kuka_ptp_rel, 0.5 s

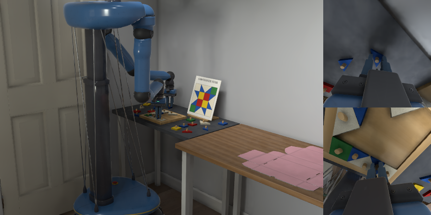R joints -33 -11 109 0 -97 -8, 322 -62 38, 0 0 -100, 65 -76 0, 11. L joints -7 31 51 0 -82 37, 605 148 25, 0 0 -100, 50 -87 0, 26. Torso joints 696. Base. Camera -1365 -2098 810, 62 74 -26, 77 -64 0

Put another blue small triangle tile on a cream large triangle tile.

R: PTP_REL {A1 0.06, A2 -0.11, A3 0.00, A4 0.00, A5 0.07, A6 0.43}
R: GRIP(20.8)
L: PTP_REL {A1 0.03, A2 0.14, A3 -0.36, A4 0.01, A5 0.19, A6 -0.02}
L: GRIP(0.0)
